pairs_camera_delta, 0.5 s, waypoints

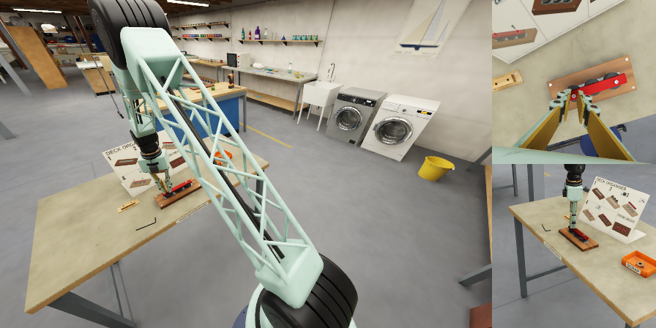R -458 142 944, 0 79 61, 96 -16 21, 17. Base. Camera 769, 0 -79 -61

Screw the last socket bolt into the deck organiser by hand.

position x=+0 y=+1 z=+0 rotation rx=+0.0 ry=+0.3 rz=+0.1 grip=-17
